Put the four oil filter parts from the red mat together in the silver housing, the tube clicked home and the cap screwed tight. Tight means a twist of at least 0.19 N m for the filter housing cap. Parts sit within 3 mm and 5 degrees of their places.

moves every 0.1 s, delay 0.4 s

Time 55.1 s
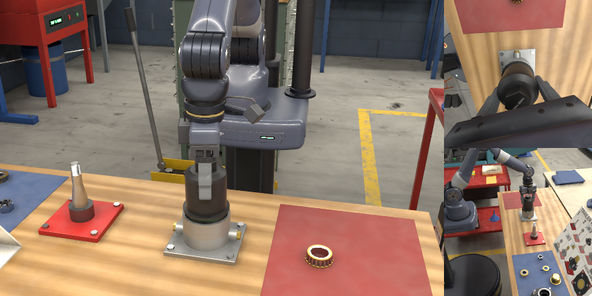C526 R495606434499600501491501400072e506495500

R500502500498555500500
R500502500498556500500
R500502500498557500500
R500502500498556501500
R500502500499556501500
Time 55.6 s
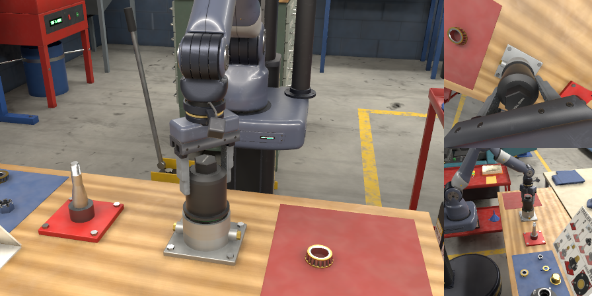C526 R495606434500600501410500457072e506495499

R500502500499556500500
R500502500499556500500
R500502500499556501500
R500502500499556501500
R499502501499556500500
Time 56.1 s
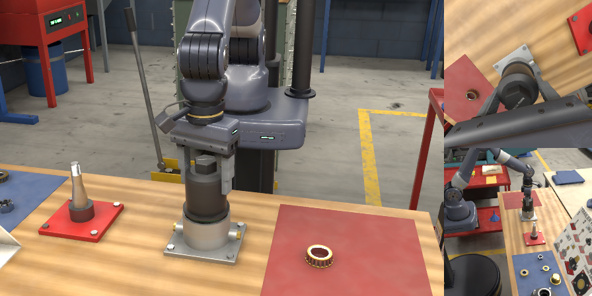C526 R495607434500600501412500548072e506495500

R499502501499556500500
R499502501499555500500
R499502501499557500500
R499502501499556500500
R499502501499556500500
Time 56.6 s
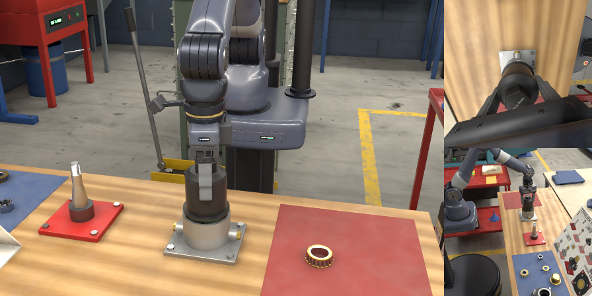C526 R495607434500600500508500600072e506495500

R500502501499557500500
R500502501499552500500
R500502501499533500500
R499501501499512500500
hold
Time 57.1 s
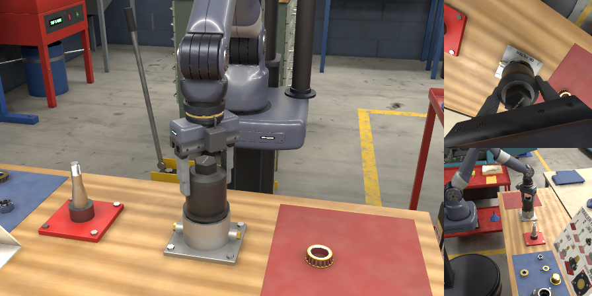C526 R495607434500600500590500543072e506495500

hold
R500499501500500500500
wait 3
R500500501500499500511
R499501501500494500500
R499501501499475500500
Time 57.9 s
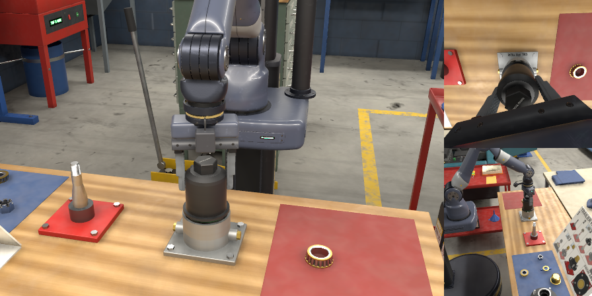C526 R495607434500600500600500504072e506495500

R500500501499456500500
R500500501500447501500
R500500501500445501500
R500499501500445500500
R500499501500445500500
R499499501500445501500
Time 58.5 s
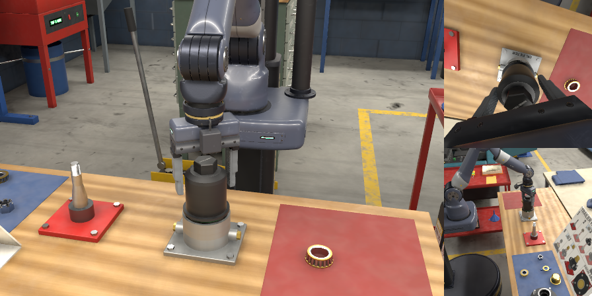C526 R495607434500600499592500539083e506495500

R499500501500444501500
R500499501501445500500
R500499501501445500500
R500500501500445500500
R500500501500445500500
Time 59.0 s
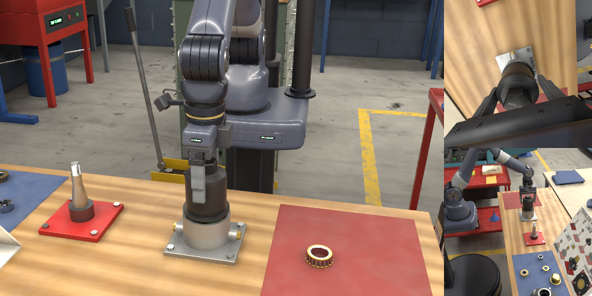C526 R495607434500600499512501599083e506495500

R500499501500445501500
R499499501500444501500
R499499501500445500500
R499499500500444500500
R500500500500444500500
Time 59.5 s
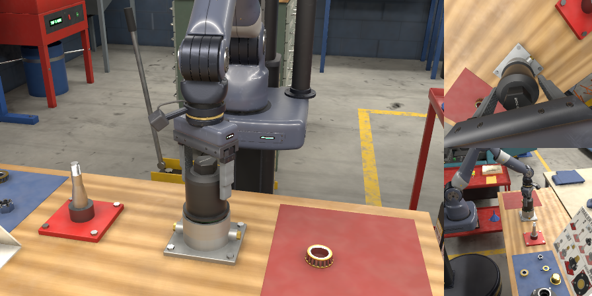C526 R495608434500600500420500560083e506495500

R500500501500445501500
R500499501500445501500
R500499501500445500500
R500499501500444500500
R500500501500449501460
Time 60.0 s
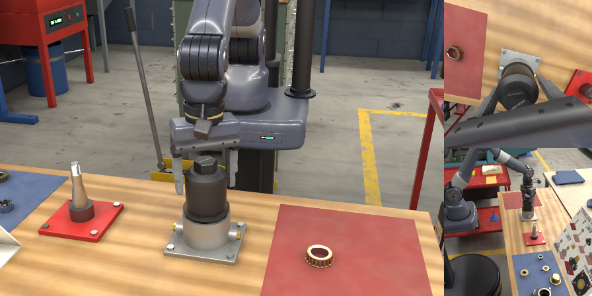C526 R495607434500600500408500461083e506495500

R500500501500470501460
R500499501500497500460
R499499501500525500490
R499499501500546499490
R499499501500553499490
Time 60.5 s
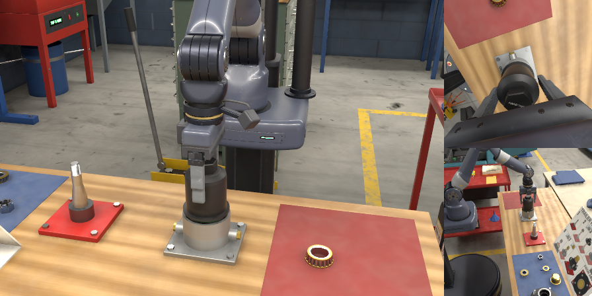C526 R495607434500600500477500403083e506495500

R499499501500555500500
R500499501500556499500
R500499501500555499500
R500499501499556499500
R500499501499556499500
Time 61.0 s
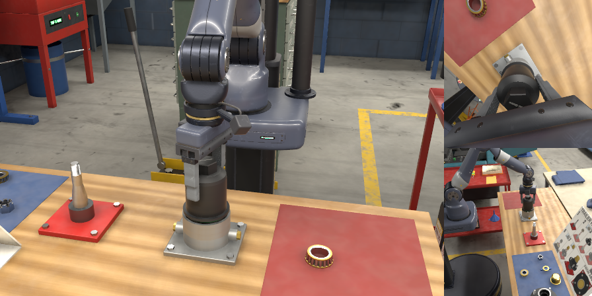C526 R495608434500600500441500419073e506495499

R500499501499555499500
R500499501499556499500
R500499501499555499500
R500499501499555499500
R500499501498555499500
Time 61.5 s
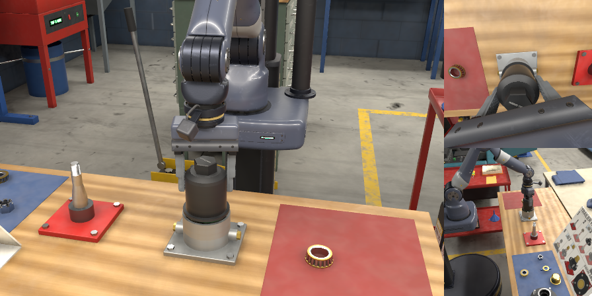C526 R495608434499600500401499510073e506496499

R500499501498555500500
R500499501498555500500
R500499501498556500500
R500499501498555500500
R500499501498555500500
